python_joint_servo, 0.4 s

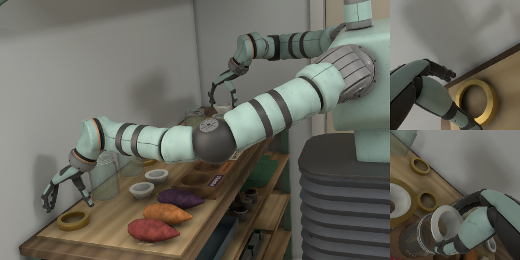R joints 77 48 -58 128 103 -136 147, 437 -97 174, 0 0 -100, 98 -18 0, 60, tips 12 4 105, 18 77 105, 4 77 105. L joints 58 51 -36 57 65 -71 53, 670 422 59, 0 0 -100, -94 -34 0, 81, tips 12 11 103, 18 -87 105, 3 -90 106. Torso joints 258. Base. Camera -17 1247 539, 37 -88 -30, -93 -36 -9
right.servo_j([1.352, 0.838, -1.018, 2.239, 1.793, -2.374, 2.565])
right.gripper.move(0.060)
right.move_thumb(0.012, 0.004, 0.105)
right.move_index(0.018, 0.077, 0.105)
right.move_middle(0.004, 0.077, 0.105)
left.servo_j([1.016, 0.892, -0.636, 0.993, 1.134, -1.236, 0.933])
left.gripper.move(0.081)
left.move_thumb(0.012, 0.011, 0.103)
left.move_index(0.018, -0.087, 0.105)
left.move_middle(0.003, -0.090, 0.106)
torso.move(0.258)
base.move(0.000, 0.000, 0.000)

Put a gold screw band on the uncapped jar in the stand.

right.servo_j([1.347, 0.828, -1.042, 2.234, 1.780, -2.380, 2.571])
right.gripper.move(0.045)
right.move_thumb(0.014, 0.022, 0.104)
right.move_index(0.017, 0.064, 0.105)
right.move_middle(0.004, 0.073, 0.105)
left.servo_j([1.005, 0.883, -0.640, 0.986, 1.120, -1.216, 0.931])
left.move_thumb(0.013, 0.011, 0.103)
left.move_index(0.018, -0.088, 0.105)
